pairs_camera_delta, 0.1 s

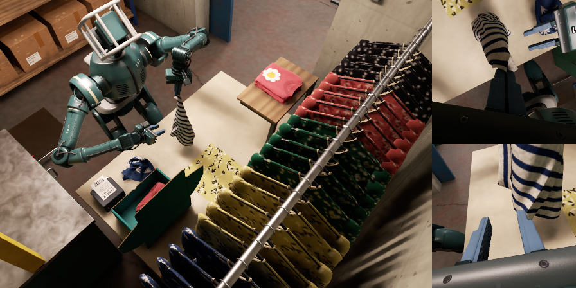R -280 -75 1580, 57 -30 77, 75 56 -34, 35. L -176 -232 1440, -16 62 77, -97 6 -25, 2. Base. Camera 1501, 3 -54 -84

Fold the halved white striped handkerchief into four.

R: position x=+0 y=+0 z=+0 rotation rx=-0.1 ry=+0.0 rz=+0.0 | L: position x=-2 y=+2 z=-2 rotation rx=-0.2 ry=+4.1 rz=+6.5 grip=-1 | base forward=+0 left=+0 turn_left=+0.0
